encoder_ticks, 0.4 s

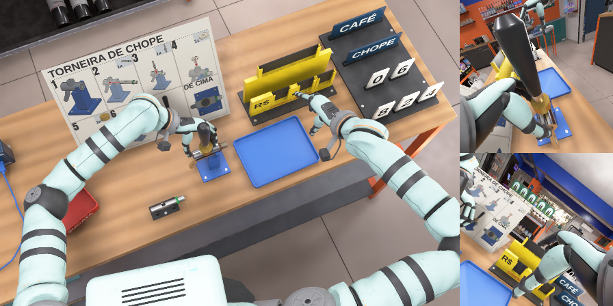R joints 52 89 -53 109 93 -26 25, 530 -293 1081, 26 31 -91, 88 32 36, 61, tips 13 -10 103, 13 89 104, 6 37 63. L joints 65 26 -51 74 112 -75 18, 492 -45 984, -40 -23 -89, -51 86 1, 51, tips 5 -2 104, 18 -67 105, 3 -65 105. Torso joints 304. Base. Camera 18 -85 2197, 35 -2 -94, -5 -100 0
2642,3063,1442,3293,3111,1756,2336,61,13,-10,103,13,89,104,6,37,63,2789,2345,1470,2895,3327,1197,2250,51,5,-2,104,18,-67,105,3,-65,105,304,0,0,2048

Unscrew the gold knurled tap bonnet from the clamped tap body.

2641,3067,1442,3299,3105,1758,2343,61,13,-10,103,14,89,104,6,37,62,2906,2182,1502,2515,3604,851,1918,39,12,-14,105,18,-66,105,3,-60,106,304,0,0,2048
